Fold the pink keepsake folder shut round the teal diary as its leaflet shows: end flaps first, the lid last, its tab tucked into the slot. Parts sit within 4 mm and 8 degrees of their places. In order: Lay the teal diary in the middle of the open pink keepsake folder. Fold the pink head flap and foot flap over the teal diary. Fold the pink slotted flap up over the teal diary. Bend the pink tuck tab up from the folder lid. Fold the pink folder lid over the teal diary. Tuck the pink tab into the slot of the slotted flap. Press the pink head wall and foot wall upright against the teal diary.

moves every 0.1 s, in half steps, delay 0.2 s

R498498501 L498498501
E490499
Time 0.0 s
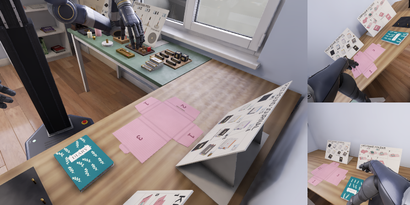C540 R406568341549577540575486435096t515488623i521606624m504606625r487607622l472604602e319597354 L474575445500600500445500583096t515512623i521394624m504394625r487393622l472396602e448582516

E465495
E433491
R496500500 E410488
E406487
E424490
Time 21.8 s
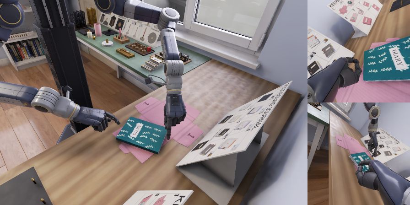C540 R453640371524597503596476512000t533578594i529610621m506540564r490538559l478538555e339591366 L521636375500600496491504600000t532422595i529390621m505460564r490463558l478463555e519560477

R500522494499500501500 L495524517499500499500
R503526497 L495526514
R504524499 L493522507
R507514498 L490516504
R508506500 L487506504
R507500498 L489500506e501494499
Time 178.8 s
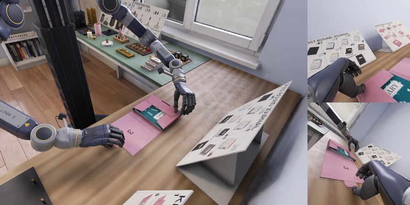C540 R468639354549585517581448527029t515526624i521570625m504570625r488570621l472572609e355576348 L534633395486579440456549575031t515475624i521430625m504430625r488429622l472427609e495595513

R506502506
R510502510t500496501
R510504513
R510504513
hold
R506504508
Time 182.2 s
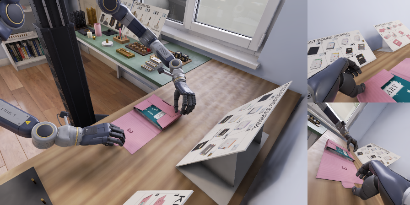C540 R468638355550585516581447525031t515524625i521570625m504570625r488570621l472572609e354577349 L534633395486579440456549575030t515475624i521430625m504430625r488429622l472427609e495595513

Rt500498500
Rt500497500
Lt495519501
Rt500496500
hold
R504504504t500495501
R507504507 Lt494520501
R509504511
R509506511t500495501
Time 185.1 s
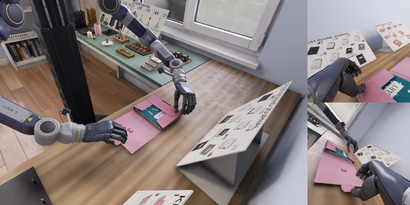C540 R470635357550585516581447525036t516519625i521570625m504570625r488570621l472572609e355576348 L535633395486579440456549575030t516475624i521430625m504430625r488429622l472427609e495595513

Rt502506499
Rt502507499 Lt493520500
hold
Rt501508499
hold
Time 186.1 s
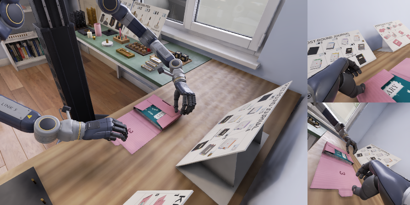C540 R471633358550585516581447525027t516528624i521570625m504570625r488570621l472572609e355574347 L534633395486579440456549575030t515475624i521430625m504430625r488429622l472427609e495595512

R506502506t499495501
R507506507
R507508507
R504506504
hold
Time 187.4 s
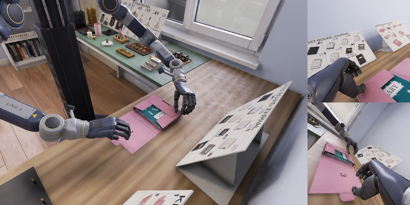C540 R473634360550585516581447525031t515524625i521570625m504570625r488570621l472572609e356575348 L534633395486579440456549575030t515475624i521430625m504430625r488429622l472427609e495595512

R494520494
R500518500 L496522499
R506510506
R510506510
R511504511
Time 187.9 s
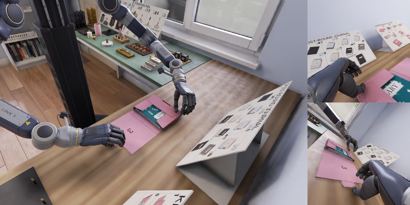C540 R468638355551585516581447525030t515525624i521570625m504570625r488570621l472572609e354578349 L534633395486579440456549575029t516474623i521430625m504430625r488429622l472427609e495595512

R511504511t500497500 Lt493522501
R510506510
R507506507 Lt493522501
R507496504 Lt493522501
R506486503
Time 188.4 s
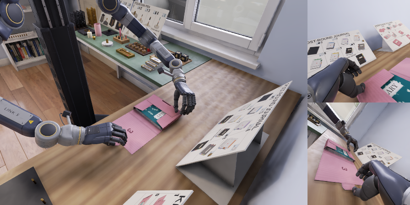C540 R470638356550585516581447525032t514523624i521570625m504570625r488570621l472572609e356577349 L534633395486579440456549575029t515474623i521430625m504430625r488429622l472427609e495595512

R506476503t502501501
R506472503t502504500 Lt492523501
R509480506t502505500
R513490507t502506500
R513498510t502508499
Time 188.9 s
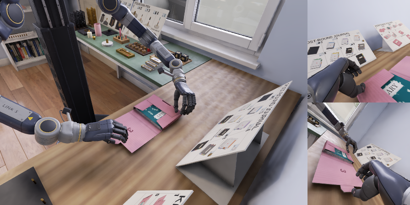C540 R471634357550585516581447525036t514519625i521570625m504570625r488570621l472572609e356574347 L534633395486579440456549575029t516474623i521430625m504430625r488429622l472427609e495595512

R513504510t502511499
R513508513t503514498
R513508515t504517498
R512506514t504518497 Lt493523501
Rt503511498
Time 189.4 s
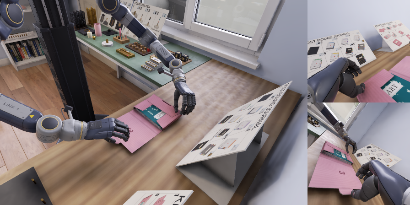C540 R472633357550585516582448525041t513514625i521570625m504570625r488570621l472572609e357574347 L534633395486579440456549575030t515475624i521430625m504430625r488429622l472427609e495595512

Rt501506499
Rt500502500
Rt498494501
Rt498492501 Lt491524501
Rt498493501
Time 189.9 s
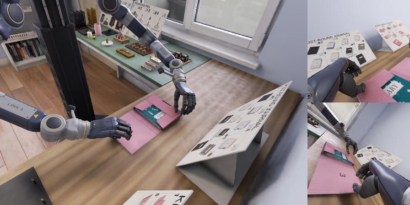C540 R474634359550585516581447525022t517533623i521570625m504570625r488570621l472572609e358575347 L534633395486579440456549575029t516474624i521430625m504430625r488429622l472427609e495595512

hold
R500500500
R496490499t500499500
R489480497
R479486490 Lt491525500
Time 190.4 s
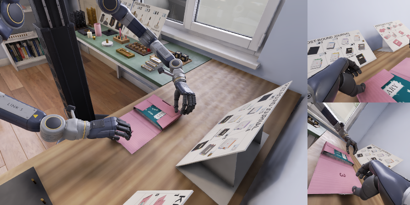C540 R474634359550585516581447525030t515524624i521570625m504570625r488570621l472572609e358575347 L534633395486579440456549575029t516474624i521430625m504430625r488429622l472427609e495595512

R473500485
R480514489 Lt491525499
R493524499
R504518507 Lt491525499
R513506513
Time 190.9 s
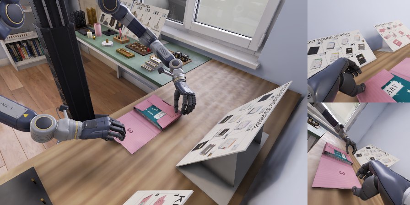C540 R469632357550585516581447525031t515524624i521570625m504570625r488570621l472572609e353573348 L534633395486579440456549575030t516475624i521430625m504430625r488429622l472427609e495595512

R516498515
R516498515 Lt491524500
R513502515
R513508513
R513510513 Lt492523501
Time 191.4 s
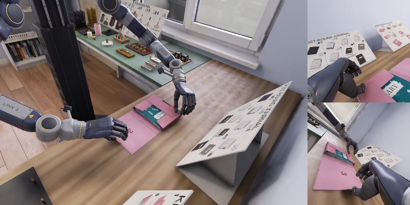C540 R471634360550585516581447525031t515524624i521570625m504570625r488570621l472572609e355575348 L534633395486579440456549575030t515475623i521430625m504430625r488429622l472427609e495595512

R511510511t500498501
R509510508
R506510506t501498501
R504508504
R503508503 Lt492522501
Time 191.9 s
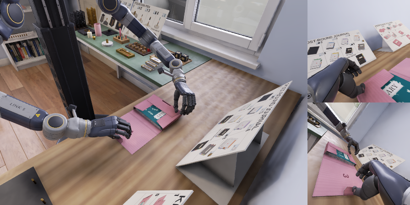C540 R474636362550585516581447525031t514524624i521570625m504570625r488570621l472572609e358577348 L534633395486579440456549575030t515475623i521430625m504430625r488429622l472427609e495595512

Rt501498500
hold
hold
R501484496
R503468486
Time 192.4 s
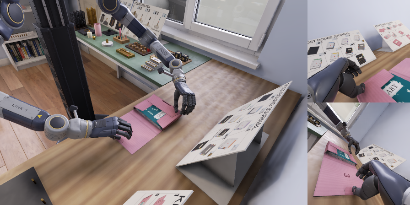C540 R474637363550585516581447525031t515524624i521570625m504570625r488570621l472572609e358578348 L534633395486579440456549575030t515475623i521430625m504430625r488429622l472427609e495595512

R512472464500496500500
R520490450500490500500t500501500
R520508453500490500500
R515520464500492500500
R508516480
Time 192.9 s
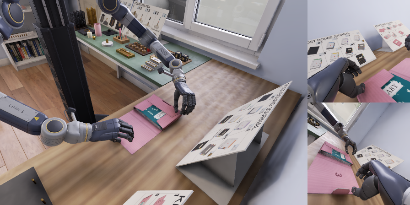C540 R477633355549585518580447529032t515523625i521570625m504570625r488570621l472572609e362573346 L534633395486579440456549575030t515475623i521430625m504430625r488429622l472427609e495595512

hold
hold
Lt492522502
hold
hold
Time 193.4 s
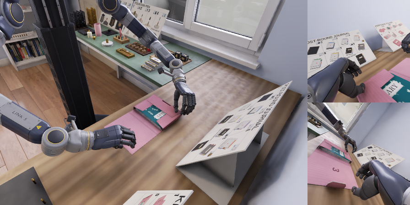C540 R478635351549585520579447531032t516523625i521570625m504570625r488570621l472572609e366574346 L534633395486579440456549575030t515474624i521430625m504430625r488429622l472427609e495595512

R503502500
Lt492523500
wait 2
R501508501 Lt492524500
R503516503
R503518503 Lt491524499
R504516501
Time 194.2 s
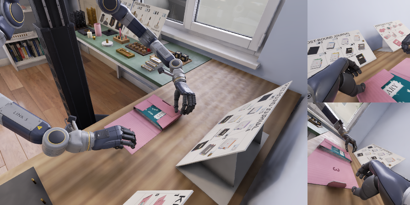C540 R479636351549585520579447531032t516523625i521570625m504570625r488570621l472572609e367575346 L534633395486579440456549575029t516474624i521430625m504430625r488429622l472427609e495595512

R507508507
R509506511
R513504513t499497500
R513504513
hold
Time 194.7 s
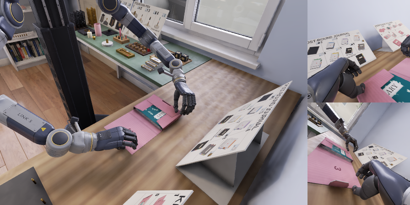C540 R480639353549585520579447531029t515526624i521570625m504570625r488570621l472572609e368577347 L534633395486579440456549575030t515475623i521430625m504430625r488429622l472427609e495595512

R506508508 Lt493523501
hold
Rt502501501
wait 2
R506504506t502502500 Lt494523501
R507500507
R506498506t503502500
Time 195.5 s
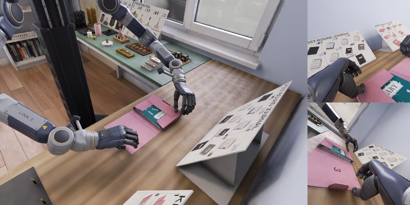C540 R481638353549585519580448531033t514522625i521570625m504570625r488570621l472572609e369576346 L534633395486579440456549575030t515475623i521430625m504430625r488429622l472427609e495595512

R504496507t503504500
R503490506 Lt493522502
R503486506t503506499
R503480506t504508499
R504474507
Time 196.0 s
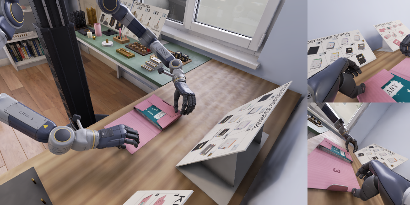C540 R481637353549585519579448531036t514519625i521570625m504570625r488570621l472572609e369575346 L534633395486579440456549575030t516475623i521430625m504430625r488429622l472427609e495595512

R506468508t504509499
R507464510
R512460514t504510498 Lt492523500
R516456518t505510498
R520452522t504511498
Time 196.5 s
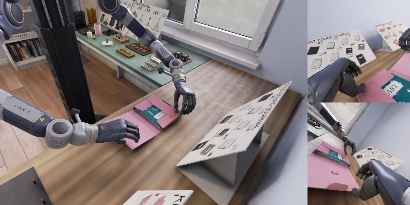C540 R482630354549585519579448531034t514520625i521570625m504570625r488570621l472572609e368570344 L534633395486579440456549575029t516474624i521430625m504430625r488429622l472427609e495595512

R526450528
R533452535t504511498 Lt493523501
R537454539t504511498
R542458543t504510498
R545462546
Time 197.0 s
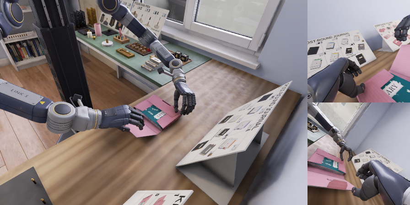C540 R486616358548585519580448531032t515523624i521570625m504570625r488570621l472572609e370560341 L534633395486579440456549575030t515475624i521430625m504430625r488429622l472427609e495595512

R547470549t501501500
R547476549t500498501
R546482547t500496502 Lt492524500
R540488542t499494502
R524496526t499493502
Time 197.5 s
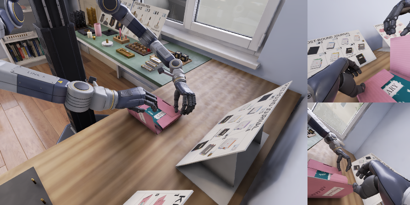C540 R496607369549585520579448531022t518533622i521570625m504570625r488570621l472572609e381552340 L534633395486579440456549575029t516474624i521430625m504430625r488429622l472427609e495595512

Rt499493501
R501500501t499493501 Lt492524501
hold
Rt499497500
Lt491525501
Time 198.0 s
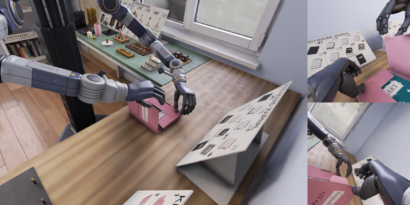C540 R503605376549585520579448531030t516525624i521570625m504570625r488570621l472572609e387551341 L534633395486579440456549575029t516474623i521430625m504430625r488429622l472427609e495595512

R487502487503508500500t499491500i500508500m500508500r500508500l500508500
R461502465509520503500t500485499i500513500m500513500r500513500l501510500
R444502454511528505500t500485499 Lt491525500
R444504457513532504500t500495500l500505500
R450508463511532503500t500502500l500504500
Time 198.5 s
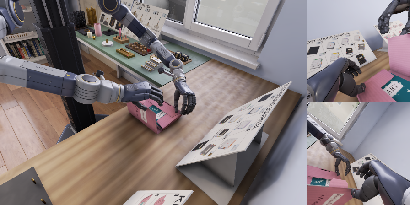C540 R501605374549585519581447526043t515517625i521574625m504575625r488575621l472577609e382551340 L535633395486579440456549575029t516474624i521430625m504430625r488429622l472427609e495595512

R453510465514532503500
R456512468514532503500l500501500
R457516472513532501500
R460520475511532500500
R461526479513530498500e455540515
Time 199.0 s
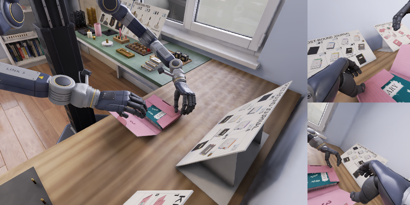C540 R485607362552584514585448491058t515510624i521583625m504583625r488583621l473585609e365553340 L534633395486579440456549575030t515475624i521430625m504430625r488429622l472427609e495595512

R463528484513530498500e456546519
R464528485513532498500 Lt491525499
R464530485513532498500
R466532486513532498500
R469544492514530497500
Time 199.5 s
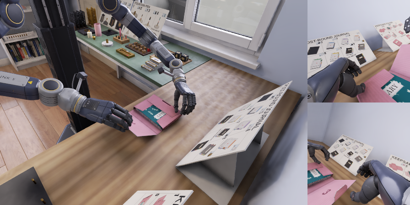C540 R474613356557582507577450460058t515510624i521583625m504583625r488583621l472585609e352565345 L534633395486579440456549575030t515475624i521430625m504430625r488429622l472427609e495595512

R473562502513530496500 Lt492523501
R482576513510528496500e481604580
R495580526508524497500 Lt492522501
R515566537506516497500
R535536548 Lt493522501
